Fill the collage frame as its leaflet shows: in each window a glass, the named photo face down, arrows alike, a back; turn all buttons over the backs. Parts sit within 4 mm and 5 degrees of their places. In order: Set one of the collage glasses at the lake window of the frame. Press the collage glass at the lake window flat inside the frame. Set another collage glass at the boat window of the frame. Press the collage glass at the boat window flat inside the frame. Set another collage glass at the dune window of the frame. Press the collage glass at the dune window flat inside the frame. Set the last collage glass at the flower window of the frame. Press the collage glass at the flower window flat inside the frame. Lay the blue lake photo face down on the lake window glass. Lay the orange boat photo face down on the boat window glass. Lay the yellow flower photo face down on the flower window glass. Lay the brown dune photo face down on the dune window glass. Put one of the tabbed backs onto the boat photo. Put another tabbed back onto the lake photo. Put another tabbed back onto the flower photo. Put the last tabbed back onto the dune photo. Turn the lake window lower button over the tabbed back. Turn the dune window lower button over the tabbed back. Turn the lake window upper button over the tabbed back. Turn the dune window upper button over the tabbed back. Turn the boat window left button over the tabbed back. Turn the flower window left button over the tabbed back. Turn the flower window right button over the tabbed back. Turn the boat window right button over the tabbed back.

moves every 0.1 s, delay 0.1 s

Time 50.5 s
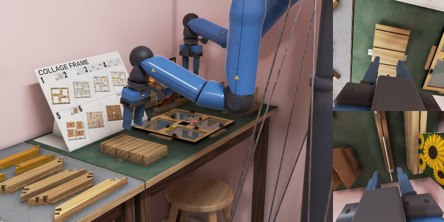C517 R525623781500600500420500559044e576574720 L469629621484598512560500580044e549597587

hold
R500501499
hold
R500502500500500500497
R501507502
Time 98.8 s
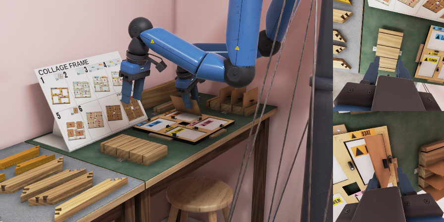C517 R523638714521594527557466575044e588571680 L469607621484598512560500580044e549576587

R496502494
R492505489
R489509485
R488512483
R489513485
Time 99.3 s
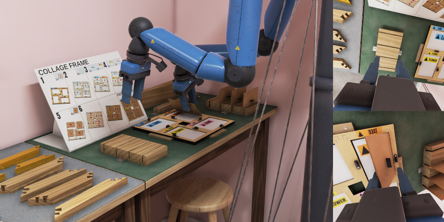C517 R520640710521594527557466575044e585570679 L469607621484598512560500580044e549576587

R492513489
R495509493
R496504495
R496501495
R497500495
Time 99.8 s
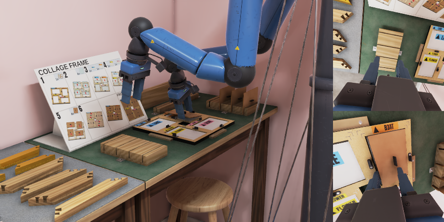C517 R516646705521594527557466575044e580568678 L469607621484598512560500580044e549576587

hold
hold
R500500500
hold
R500498500
R500491500
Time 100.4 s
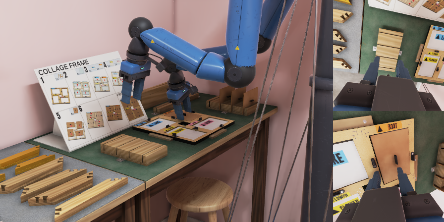C517 R515646703521594527557466575044e579568678 L469607621484598512560500580044e549576587

R501482501
R505469504499504501500
R511460509498511501500
R523465518497522503500
R532475527496532505500
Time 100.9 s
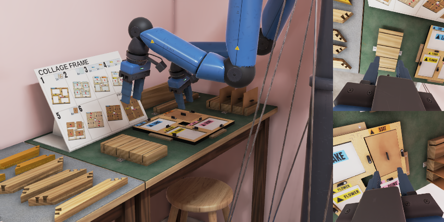C517 R517633705521595524563468571044e583570678 L469607621484598512560500580044e549576587

R539486533495539507500
R541493536496542508500
R542497536497543508500
R541497536499543509500
R539497536501541509500
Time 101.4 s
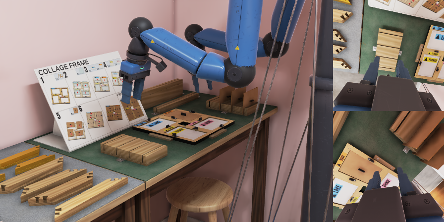C517 R537626723517599502598483513044e597573683 L469607621484598512560500580044e549576587

R536497535502539508500
R530497530502533506500
R524498524503526504500
R516498517503517503500
R510499510502510502500
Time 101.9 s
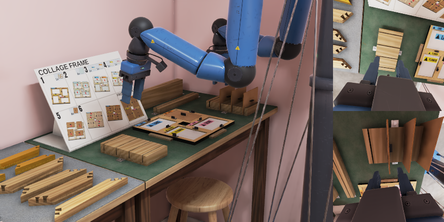C517 R555624740502600498585498448044e607575682 L469607621484598512560500580044e549576587

R505499505501505500500
hold
hold
hold
R500507500500500500497
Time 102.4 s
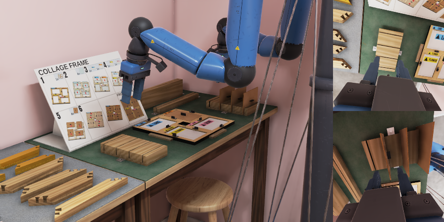C517 R558624743500600500580500440044e608575681 L469607621484598512560500580044e549576587

R500516501501500501494
R501524501
R501527500500500500492
R500523500
R500516500500500500465
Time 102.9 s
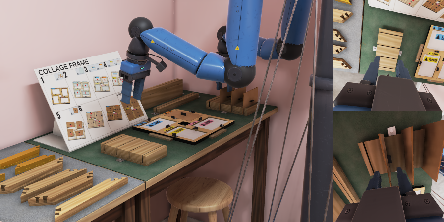C517 R558633743500600500580500440036e609575681 L469607621484598512560500580044e549576587

R500509500
hold
R500500500
hold
hold
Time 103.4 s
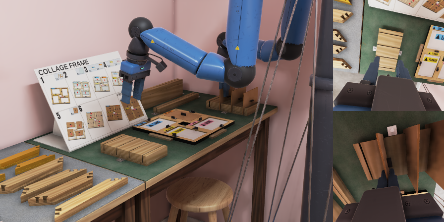C517 R558638743500600500580500440007e609575681 L469607621484598512560500580044e549576587

R500491500
R499481500501499500500
R498471498500497500500
R494465494499493499500
R486471488499481498500
